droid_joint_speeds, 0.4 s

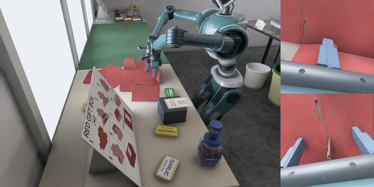R joints 100 27 -122 98 -96 57 -109, 492 -119 17, 19 1 -98, 4 -100 0, 96. L joints 103 19 -120 99 -81 64 -104, 434 64 41, 1 1 -100, 3 -100 -1, 0. Torso joints 409. Base. Camera 437 1251 678, 7 -83 -55, -100 -7 -2

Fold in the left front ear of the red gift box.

[0.00, 0.00, 0.00, 0.00, 0.00, 0.00, 0.00, 0.13, -0.05, -0.08, 0.08, -0.47, 0.16, 0.13, -0.39, 1.00, 0.000, 0.000, 0.000, 0.000]
